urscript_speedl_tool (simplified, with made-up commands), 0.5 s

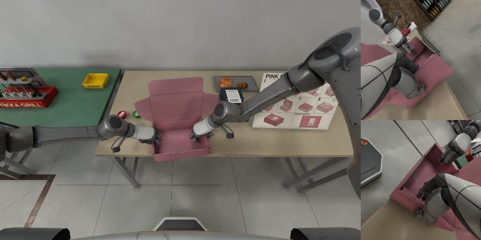R 113 679 409, 18 96 19, -97 20 -10, 34, tips 15 26 134, 25 74 135, 7 77 134, -11 44 67. L -132 685 389, 16 97 20, -98 17 -4, 5, tips 17 -40 133, 25 -62 134, 7 -61 134, -11 -47 60. Base. Head 0 52. Camera 732, 0 79 61, 100 0 0

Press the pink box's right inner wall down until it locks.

right: speedl(in_tool([0.000, -0.001, 0.000, 0.00, 0.00, 0.00]), a=5)
right: rq_move(228)
right: set_thumb([0.000, 0.010, -0.002])
right: set_index([0.001, -0.007, -0.001])
right: set_middle([0.000, -0.009, -0.002])
right: set_ring([0.000, 0.003, -0.008])
left: speedl(in_tool([0.000, 0.000, 0.000, 0.00, 0.00, 0.00]), a=5)
left: rq_move(255)
left: set_thumb([0.000, 0.000, 0.000])
left: set_index([0.000, 0.000, 0.000])
left: set_middle([0.000, 0.000, 0.000])
left: set_ring([0.000, 0.000, 0.000])
set_base([0.000, 0.000, 0.000])
set_head([0.00, 0.00])
